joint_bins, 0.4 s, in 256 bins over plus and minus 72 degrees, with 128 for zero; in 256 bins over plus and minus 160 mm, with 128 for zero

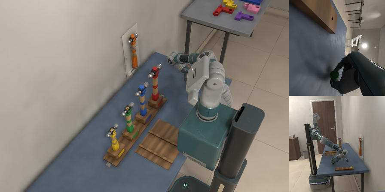R joints 65 59 -98 45 -90 113 -73, 333 -523 18, -46 54 -71, -75 -66 -1, 10, tips 15 29 124, 16 65 125, 7 43 70, -10 40 62, -21 39 55. Torso joints 612. Base. Camera -132 639 1304, 40 -54 -74, -83 -55 -4

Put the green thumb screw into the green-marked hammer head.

129 129 128 129 128 128 128 0 128 128 128 128 128 128 128 128 125 128 128 127 128 128 126 128 128 128 128
